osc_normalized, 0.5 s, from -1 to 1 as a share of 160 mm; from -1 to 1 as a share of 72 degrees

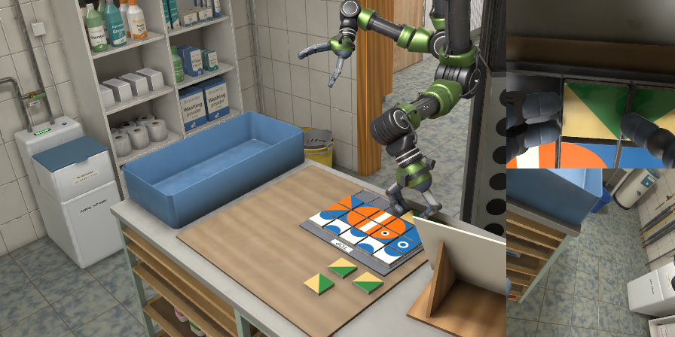R 445 -162 196, 73 46 -50, 68 -45 58, 126, tips 0 -75 146, 12 74 147, -12 74 147. L 174 488 26, -2 1 -100, -74 67 2, 42, tips 0 30 130, 12 -29 131, -12 -29 131. Base. Camera 306 1659 815, 19 -86 -48, -98 -16 -10

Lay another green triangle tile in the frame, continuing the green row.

[0.000, 0.000, 0.000, 0.000, 0.000, 0.000, -1.00, 0.000, 0.000, 0.000, 0.000, 0.000, 0.000, 0.000, 0.000, 0.000, 0.161, 0.347, 0.206, 0.000, 0.000, 0.000, 0.01, 0.000, 0.043, 0.050, 0.000, -0.039, 0.050, 0.000, -0.039, 0.050, 0.000, 0.000, 0.000]
